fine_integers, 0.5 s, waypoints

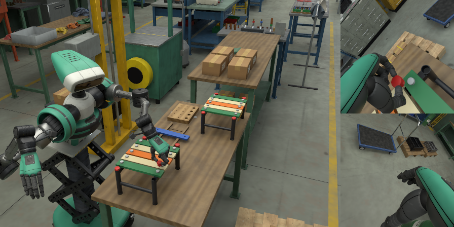R 287 -576 305, 0 1 -100, 70 -72 0, 96, tips 15 -12 123, 21 106 124, 4 106 125, -13 107 122, -28 104 102. L 612 -150 201, -1 0 -100, -96 27 1, 10, tips 17 -30 106, 17 -66 107, 7 -45 63, -10 -43 56, -22 -42 51. Base. Camera 1175 -1304 1179, -35 80 -48, 92 39 -2
28676,-57630,30501,-29043,-11838,-58,9600,1497,-1205,12306,2109,10566,12423,397,10634,12532,-1253,10670,12162,-2813,10437,10222,61187,-15010,20076,18907,-25038,-91,1044,1727,-3025,10636,1740,-6626,10708,655,-4513,6318,-999,-4274,5639,-2214,-4179,5103,0,0,0

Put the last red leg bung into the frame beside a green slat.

28658,-57645,30531,-29039,-11840,-76,9600,1492,-1200,12307,2112,10562,12425,393,10631,12533,-1256,10666,12164,-2815,10434,10224,61101,-21262,18140,18017,-25691,108,0,1794,-3544,10455,1815,-6190,10527,657,-4463,6347,-990,-4253,5673,-2190,-4179,5091,-14,13,1
